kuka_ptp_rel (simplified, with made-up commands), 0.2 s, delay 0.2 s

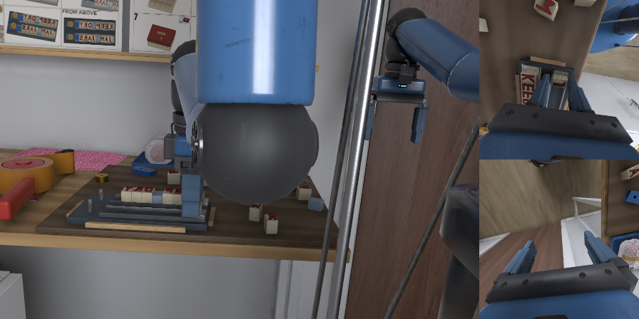R joints -14 27 85 0 -113 14, 571 -93 137, 0 0 -100, 0 100 0, 94. L joints 18 -17 122 0 -105 75, 316 292 45, 1 0 -100, -100 -6 -1, 38. Torso joints 773. Base. Camera -300 190 288, 97 4 -25, 6 -100 6

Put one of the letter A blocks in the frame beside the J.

L: PTP_REL {A1 0.06, A2 0.54, A3 1.50, A4 0.02, A5 -2.04, A6 -0.54}
L: GRIP(41.0)
